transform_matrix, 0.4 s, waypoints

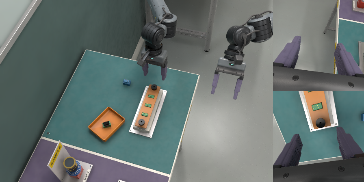R 468 -201 141, 20 3 -98, -23 -97 -7, 70. L 592 71 237, 74 -13 -66, -17 -99 0, 68. Base. Camera 1259 -64 1302, -51 -15 -85, -15 98 -8
right matrix: 0.952 -0.234 0.197 0.468 -0.244 -0.969 0.028 -0.201 0.184 -0.074 -0.980 0.141; gripper: 0.070
left matrix: 0.651 -0.170 0.740 0.592 -0.109 -0.985 -0.131 0.071 0.751 0.005 -0.660 0.237; gripper: 0.068
base: 0.000 0.000 0.000

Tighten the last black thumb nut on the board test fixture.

right matrix: 0.900 0.111 0.421 0.448 0.096 -0.994 0.057 -0.196 0.425 -0.011 -0.905 0.180
left matrix: 0.650 -0.170 0.741 0.592 -0.109 -0.985 -0.131 0.071 0.752 0.004 -0.659 0.238
